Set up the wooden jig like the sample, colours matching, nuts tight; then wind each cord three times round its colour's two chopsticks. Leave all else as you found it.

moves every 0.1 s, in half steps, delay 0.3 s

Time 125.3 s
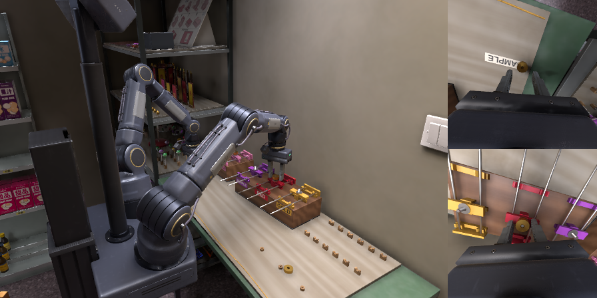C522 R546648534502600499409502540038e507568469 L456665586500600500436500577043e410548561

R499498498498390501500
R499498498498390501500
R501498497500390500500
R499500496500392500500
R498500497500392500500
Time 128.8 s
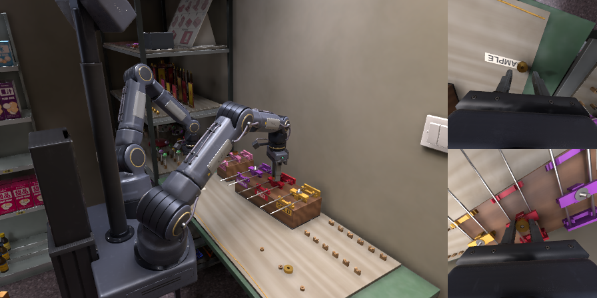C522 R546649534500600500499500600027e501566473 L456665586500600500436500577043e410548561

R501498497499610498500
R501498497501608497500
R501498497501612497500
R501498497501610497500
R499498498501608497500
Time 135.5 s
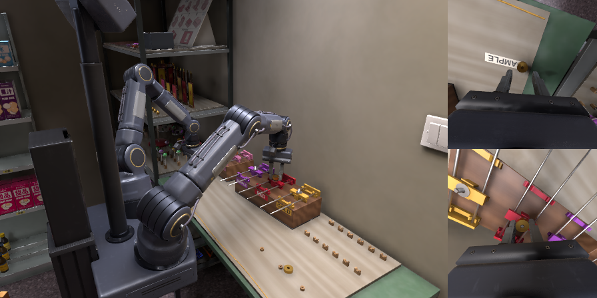C522 R546649534498600500417499556027e507568469 L456665586500600500436500577043e410548561

R499498498499610498500
R499498498497608499500
R499498498498610501500
R499498498499610498500
R499498498499608498500
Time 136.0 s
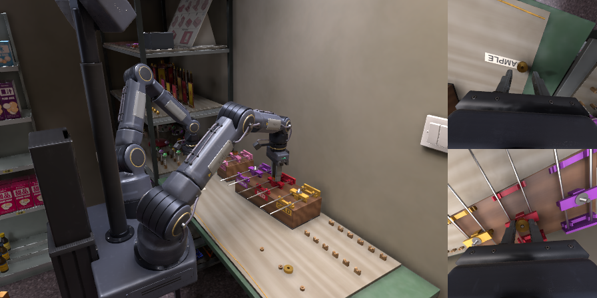C522 R546649534499600501490499599027e502566472 L456665586500600500436500577043e410548561

R499498498497612499500
R499498498498610501500
R499498498498610501500
R499498498498612501500
R499498498498610501500
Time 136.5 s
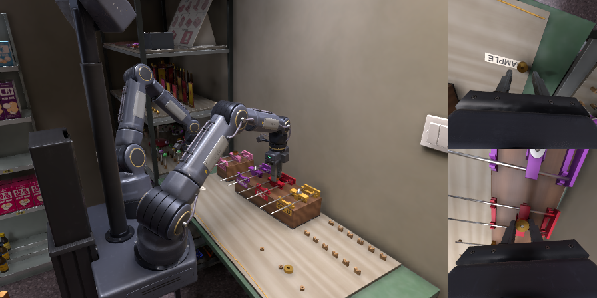C522 R546649534500600501583499556027e497566476 L456665586500600500436500577043e410548561

R499498498498612501500
R499498498498610501500
R499498498498580501500
hold
R499498498500508500500
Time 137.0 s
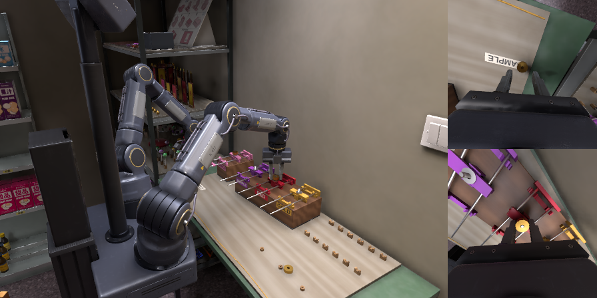C522 R546649534501600500594499465027e492567480 L456665586500600500436500577043e410548561

hold
hold
R499498498500500500511
hold
hold
hold
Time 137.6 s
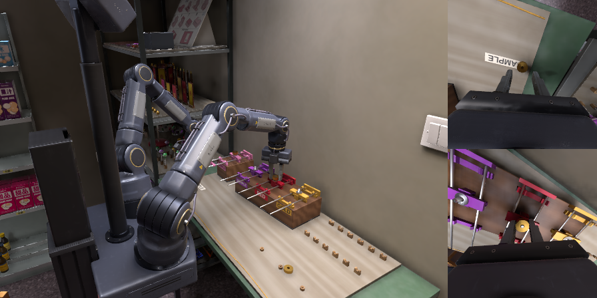C522 R546649534501600500590499457027e491567481 L456665586500600500436500577043e410548561

hold
hold
R499500496500498500500
R499500496500468500500
R501498497498426501500
R501498497498398501500
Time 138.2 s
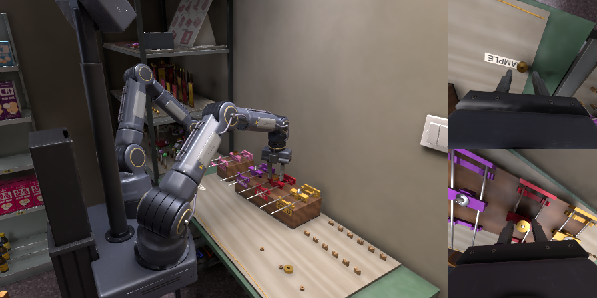C522 R546649534501600500590499457038e491567481 L456665586500600500436500577043e410548561

R501498497498390501500
R498498497498392501500
R498498497500390500500
R499500496500392500500
R501498497498392501500
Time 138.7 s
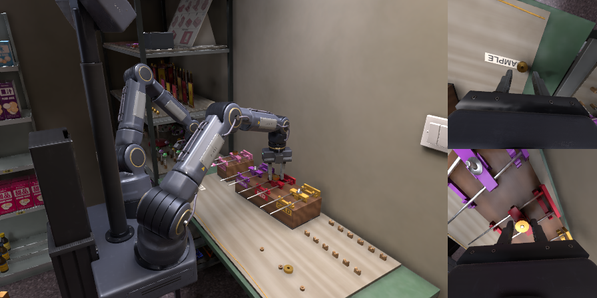C522 R546649534501600499596499528038e495567478 L456665586500600500436500577043e410548561

R499498498498388501500
R499498498498390501500
R499500496498392501500
R499498496498392501500
R498498497500390500500
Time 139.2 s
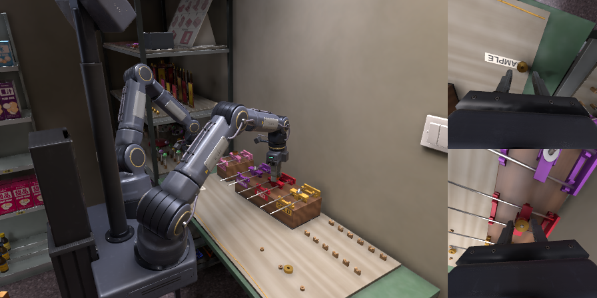C522 R546649534501600499531500595038e500566474 L456665586500600500436500577043e410548561

R499498498500388500500
R499498498498390501500
R501500497498390501500
R499500498498390501500
R499498496500388500500
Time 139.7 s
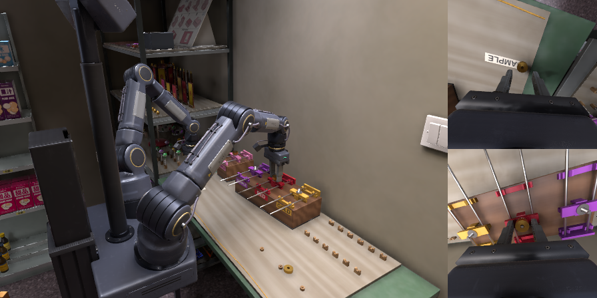C522 R546649534502600500432501573038e505567471 L456665586500600500436500577043e410548561

R498498497500390500500
R501498497498390501500
R499500498498392501500
R499500498500388500500
R498498497500388500500
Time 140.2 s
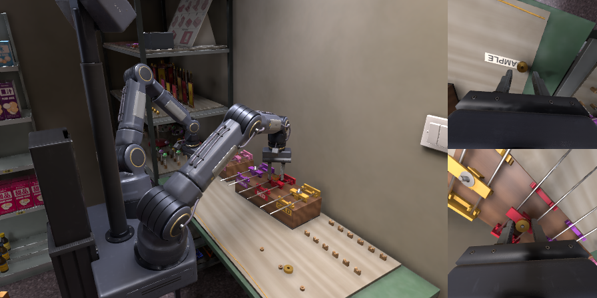C522 R546649534501600500401501485038e509568467 L456665586500600500436500577043e410548561

R499498496499388498500
R499498498499390498500
R499498498498390501500
R501498497498422501500
R499498496500462500500
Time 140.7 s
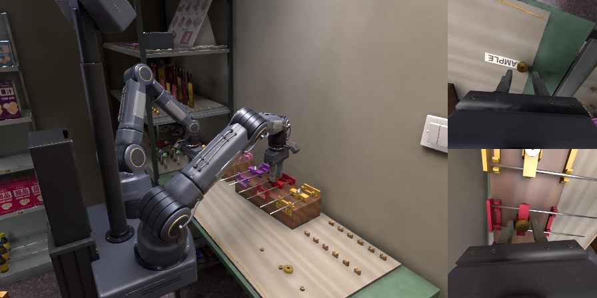C522 R546649534502600500449501414038e513570465 L456665586500600500436500577043e410548561

hold
R499498498500500500462
hold
hold
hold
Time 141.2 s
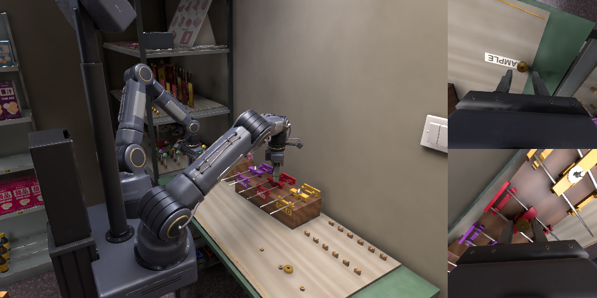C522 R546649534501600500492500400038e514572464 L456665586500600500436500577043e410548561

R499498498
hold
hold
R499498498502530499500
R499498498502574499500
R499498498503602498500
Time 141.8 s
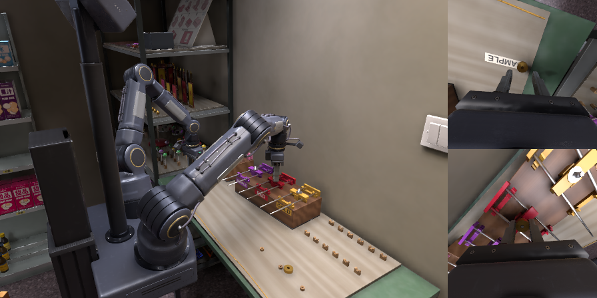C522 R546649534501600499491499400028e514572464 L456665586500600500436500577043e410548561

R499498498503608498500
R499498498503610498500
R499498498503610498500
R499498498502610496500
R499498498502610496500
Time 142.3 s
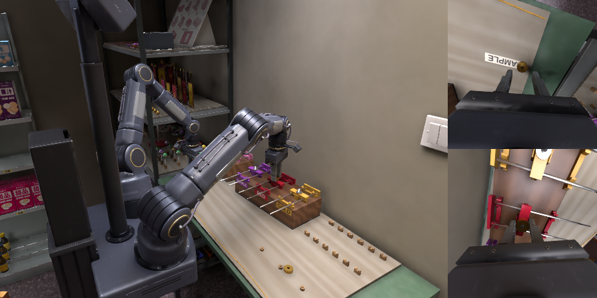C522 R546649534500600499428499430028e511570466 L456665586500600500436500577043e410548561

R499498498502610496500
R499498498501612494500e487492509
R499498498501612494500
R499498498501610494500
R501498497499610496500
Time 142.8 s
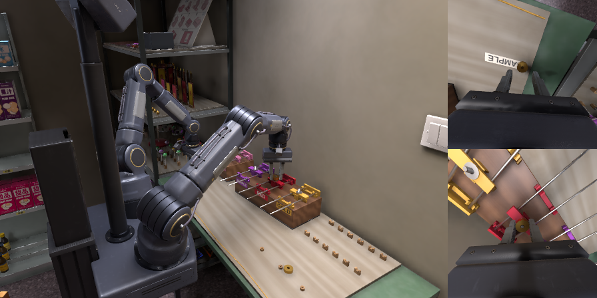C522 R546649534499600499405499530028e508568469 L456665586500600500436500577043e410548561

R501498497499612496500
R501498497499612496500
R501498497498610497500
R501500497499610498500
R501500497499610498500
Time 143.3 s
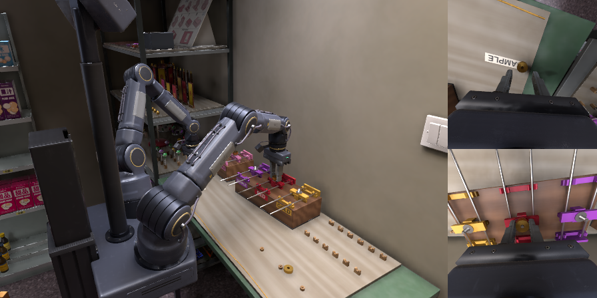C522 R546649534500600500471500596028e504566471 L456665586500600500436500577043e410548561

R501500497499610498500
R501500497499610498500
R499500498499610498500
R499500498499610498500
R499500498499610498500
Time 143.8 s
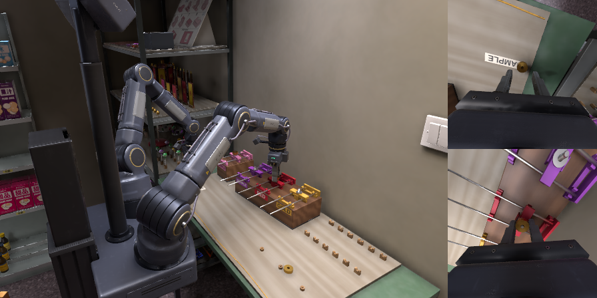C522 R546649534501600500555500583028e499566475 L456665586500600500436500577043e410548561

R499500498502610499500
R499500498502610499500
R499500498502610499500
R499500498502582499500
R499500498502540499500
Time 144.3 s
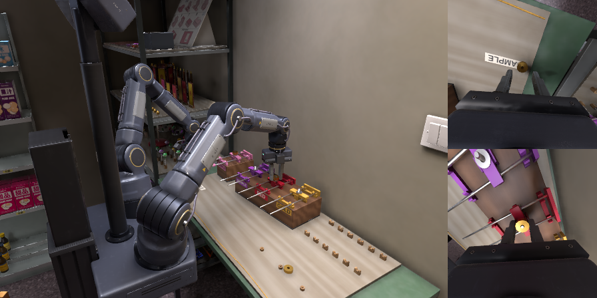C522 R546649534500600499600500502028e494567479 L456665586500600500436500577043e410548561

hold
hold
R499500498502504499510
hold
hold
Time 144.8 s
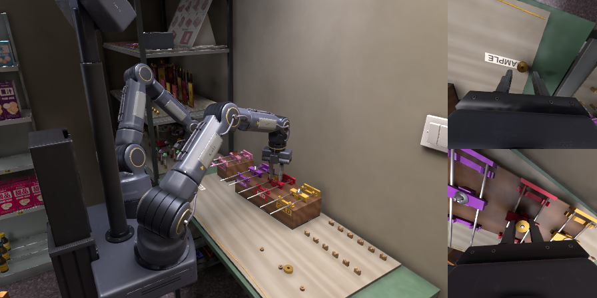C522 R546649534500600499591500459028e493567481 L456665586500600500436500577043e410548561

hold
hold
hold
R499496496500488500500
R499498496500446500500
R501498497500420500500
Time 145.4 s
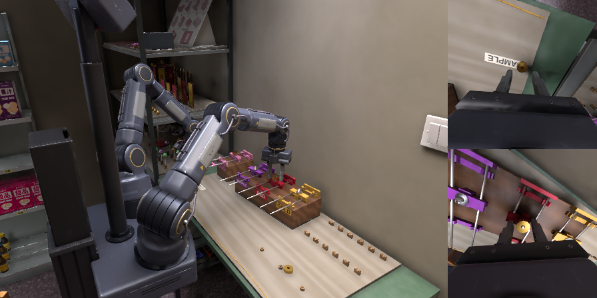C522 R546649534500600500591499458038e493567481 L456665586500600500436500577043e410548561

R501498497500442500500
hold
hold
R498500497500500500462
hold
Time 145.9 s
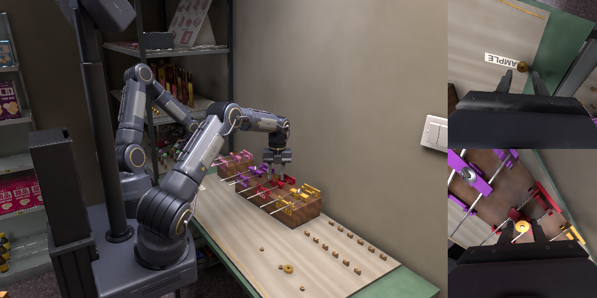C522 R546649534501600500600499497038e494567479 L456665586500600500436500577043e410548561

hold
R499498498
hold
hold
R499498498500508500500
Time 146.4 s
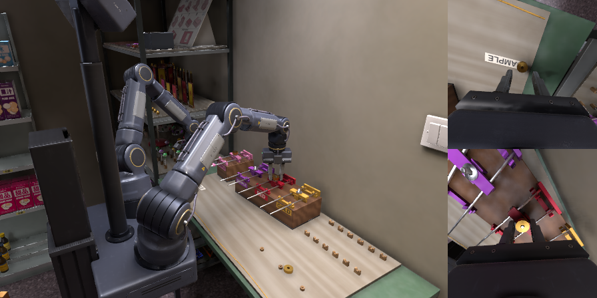C522 R546649534501600499600499498027e494567479 L456665586500600500436500577043e410548561

R499498498500530500500
R499498498502550499500
R499498496502560499500
R499498496502556499500
R498498497500538500500
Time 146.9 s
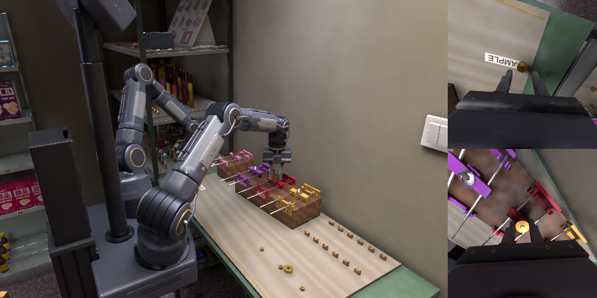C522 R546649534501600499598499481026e494567480 L456665586500600500436500577043e410548561

hold
R498498497500498500500
hold
hold
hold
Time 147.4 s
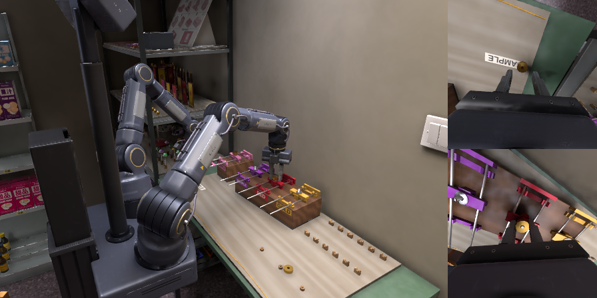C522 R546649534501600500591499460026e493567481 L456665586500600500436500577043e410548561

hold
R499498496500506500500
R499498496500516500500
R498498497500524500500
R498498497500528500500
R499498498500524500500
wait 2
L499508498
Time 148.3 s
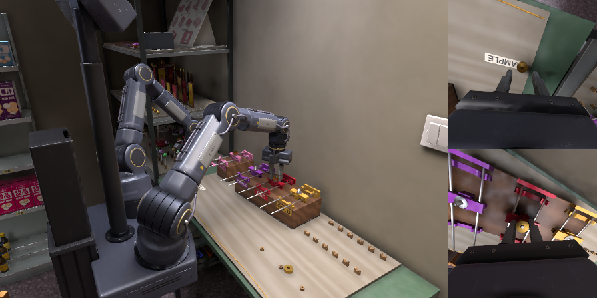C522 R546649534501600500587499451026e492567481 L456665586500600500436500577043e410548561

L498520497
L498532497
L499540496
L499540496
L499532496
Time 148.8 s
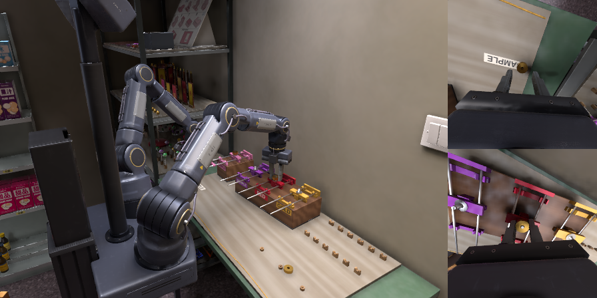C522 R546649534501600499586499449026e492568481 L456668586500600500436500577043e411550563

L499518498
L499508498
hold
hold
L499498498500500500460
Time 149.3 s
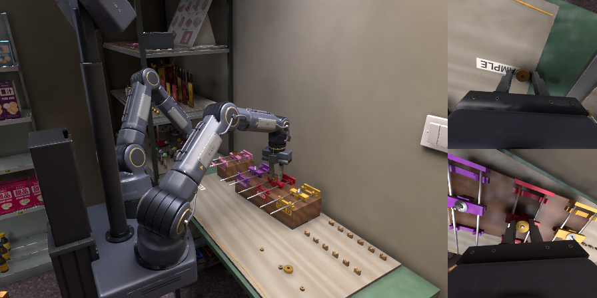C522 R546649534501600499585499448026e492568481 L456676586500600500436500577043e415553567

L499498498500500500460
L499498498500500500460
hold
L501498497500500500460
hold
hold
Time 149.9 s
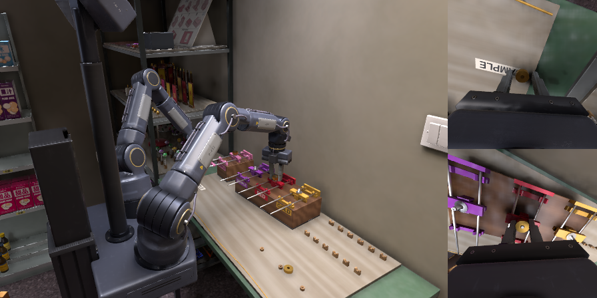C522 R546649534501600499585499447026e492568481 L456676586500600500436500577029e415553567

hold
hold
L499498498
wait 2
R498498497502502499510 L499486498
L499470498
L499444496
R501496497 L498418497
R501486497 L499392498
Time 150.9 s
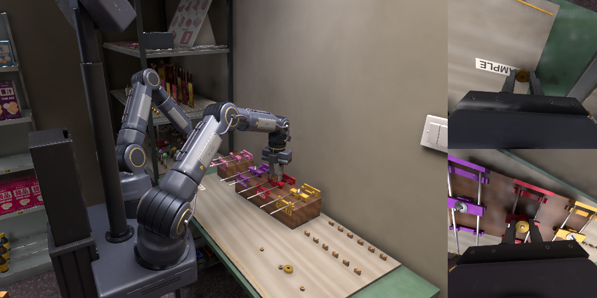C522 R546649534501600499585499447026e492567481 L456675586500600500436500577028e414552566

R501470497 L503378498
R498442497 L513386491
R498420494500498500507 L529402486
R498420482501490502500 L558434476
R500436467501480502500 L586464468
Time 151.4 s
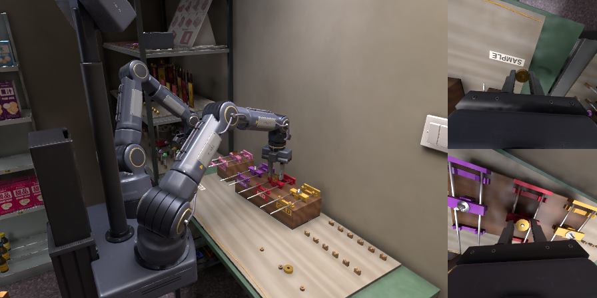C522 R546643534501600500584499446036e491565480 L457648585500600500436500577028e404541553

R498468442500466500500 L609486458
R495500420498454501500 L618496454
R492522396498438501500 L623498451e583532529
R492532381500428500500 L623498451e588536521
R492538371501422502500 L623498451e594538513
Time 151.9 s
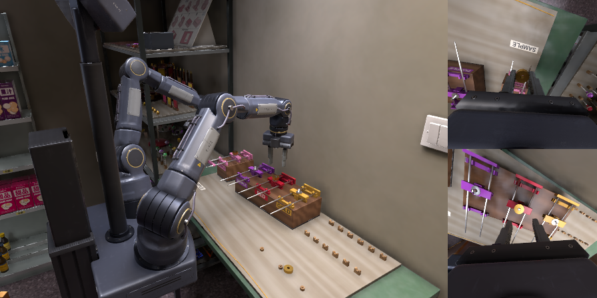C522 R546631523501600500594499466043e489554471 L479639577499600500436500577028e414543555

R492540367499420503500 L623498451e599540502
R492540367498420501500 L618498454e597542494
R490540368500418500500 L610500457e594544487
R491542365500418500500 L593498463e580542484
R491540370498420501500 L570500471
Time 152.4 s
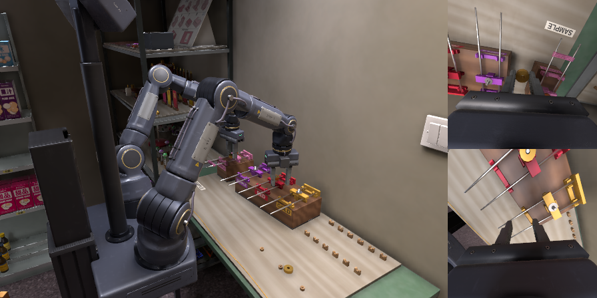C522 R544640495500600500597500526043e491542449 L508639567499600500436500577028e438553557

R491540370498418501500 L542506484
R491538372500420500500 L519512492
R490538378500424500500 L503516498
R491534387498430501500 L497516499
R494528406498440501500
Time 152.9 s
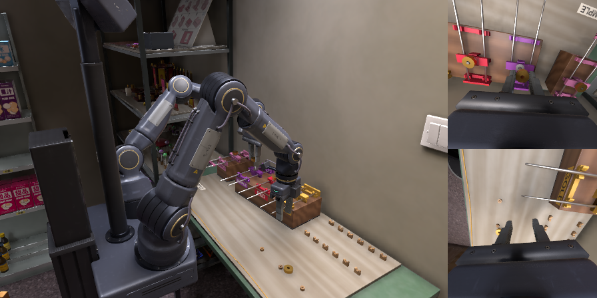C522 R542652458500600500549500587043e495539427 L528640560500600500436500577028e452560554

R495524427500454500500 L498502501
R495528453500470500500
R497532473500484500500
R499528491
R498520497
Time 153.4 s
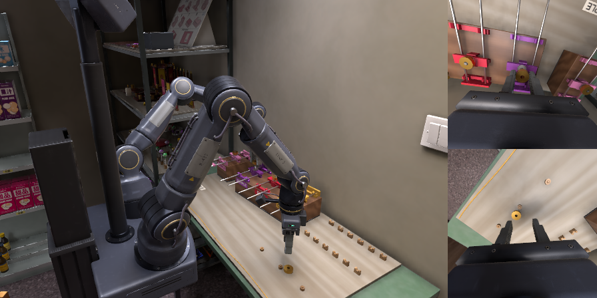C522 R541660436499600500504500600043e497540415 L528643559500600500436500577028e452561554

R498510501 L497498499
hold
hold
hold
hold
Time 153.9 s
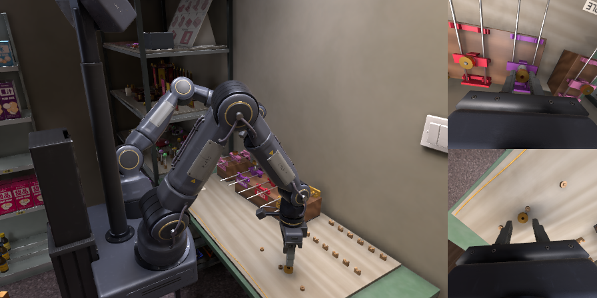C522 R541665435499600500502500600043e501542416 L528643559500600500436500577028e452561554

hold
R498498501
L497498502
hold
R498498501
hold
R498500501500498500500
R500508500 L499500498
R500518500 L498502497
R502532499499498498500 L498504497
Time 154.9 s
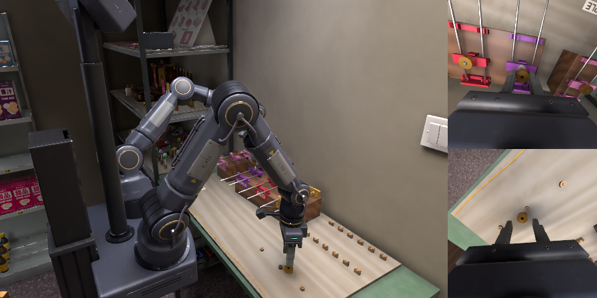C522 R541665435499600500502500600043e501542416 L527643560500600500436500577028e452561554

R502542499 L499504498
R502542499 L499504498
R500532500 L499506498
R499518498 L497508499
R497508499 L497512499
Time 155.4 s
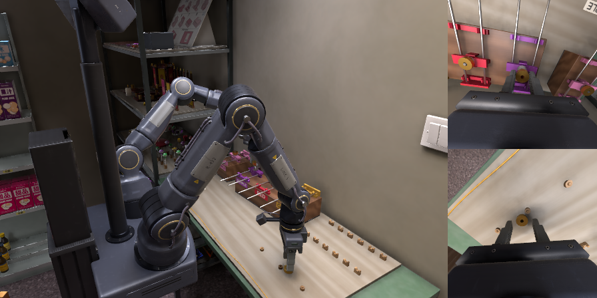C522 R542672435500600499500501600043e507546420 L528644559500600500436500577028e453562554

L497514499
R498500501 L497516499
L497510499
L499504498500502500500
hold
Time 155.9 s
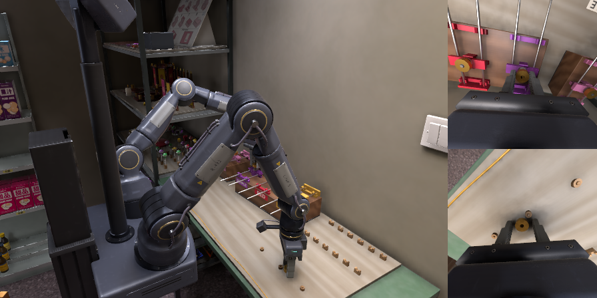C522 R542676435500600499500501600043e509548421 L528647559500600500436500577028e453562555

R499498498502500499460
R499498498502500499460
R497498499500500500460
R498498501
R498498501500500500460
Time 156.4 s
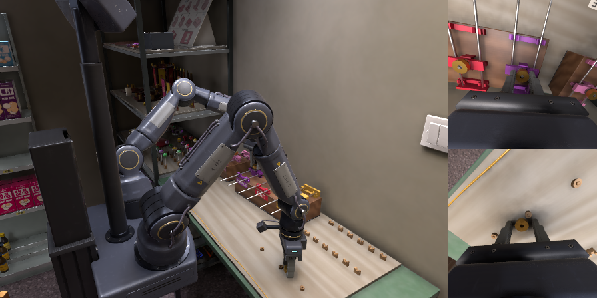C522 R542676435500600500500500600043e509548420 L528648559500600500436500577028e454563555

hold
hold
hold
hold
hold
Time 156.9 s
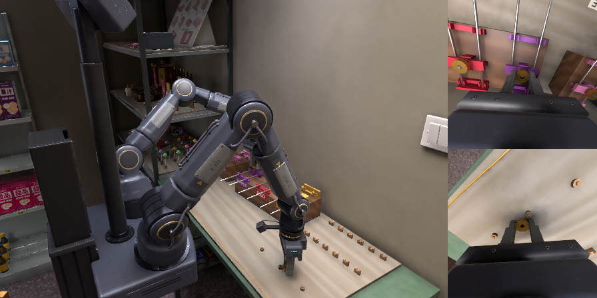C522 R542676435500600500500500600028e509548420 L528648559500600500436500577028e454563555

R500486500
R502474506
R507460526
R514450551
R521446580
R528446601
R533448612
R532446615
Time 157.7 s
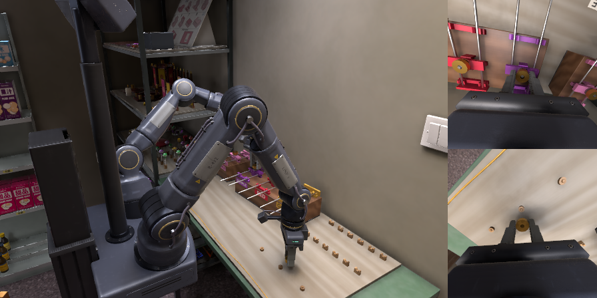C522 R545666445500600500500500600028e504544423 L528648559500600500436500577028e454563555

R533446617
R532446615
R534444619
R535444616
R533446612
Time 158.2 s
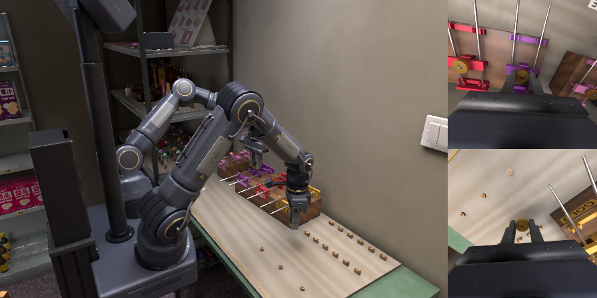C522 R554653475500600500500500600028e505546436 L528648559500600500436500577028e454563555

R530450605
R525460586
R519472566
R512494540
R506514520
